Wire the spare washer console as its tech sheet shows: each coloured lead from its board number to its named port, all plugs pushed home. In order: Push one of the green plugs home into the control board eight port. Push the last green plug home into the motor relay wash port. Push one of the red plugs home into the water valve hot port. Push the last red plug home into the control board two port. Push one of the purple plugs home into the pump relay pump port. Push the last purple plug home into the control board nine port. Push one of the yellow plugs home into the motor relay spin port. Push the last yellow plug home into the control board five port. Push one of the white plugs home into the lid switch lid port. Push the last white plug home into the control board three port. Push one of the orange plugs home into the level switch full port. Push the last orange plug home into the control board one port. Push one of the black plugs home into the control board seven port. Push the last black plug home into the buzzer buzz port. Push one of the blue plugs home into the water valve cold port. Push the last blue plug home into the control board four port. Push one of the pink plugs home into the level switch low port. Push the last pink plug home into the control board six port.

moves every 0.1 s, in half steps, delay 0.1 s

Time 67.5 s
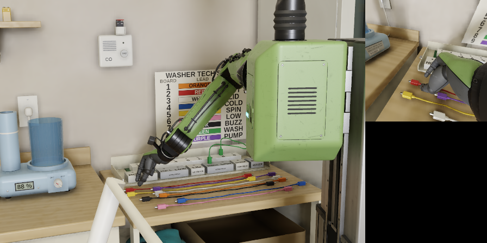C511 R458630651451586489471495595012t515527624i515566626m507543575r490540566e542540632

R482524495484496524500
R481528493491498521500
R481526493496500514500
R486518496497500508500
hold
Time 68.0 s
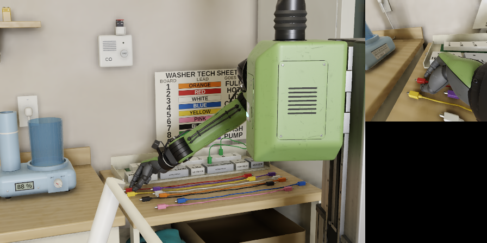C511 R454636649438576479468500595012t515528624i515566626m507543575r490540566e553562626

hold
hold
R500504500t500503501i501495500
Rt500504500i501494500
Rt500504500
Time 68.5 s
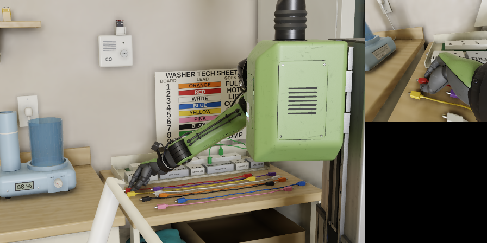C511 R453636649437575479468500595010t516529625i516564626m507543575r490540566e553563626

Rt499505500i500494500
Rt499505500i500494500
Rt498505500i500494500
Rt499501499i501494499
Rt499506498i501493497m500500499
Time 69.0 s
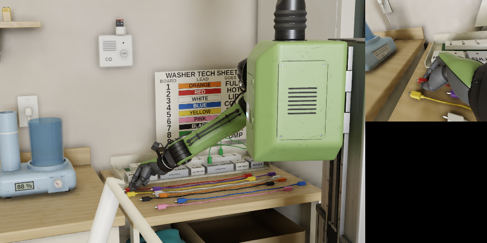C511 R453636649437575479468500595003t516533625i516558627m507543575r490540566e553563626

Rt500510497i502489496m500500497r500500497
Rt500514496i502488495
Rt500513496m500500497r500500497
Rm500500497r500500497
Rm500500497
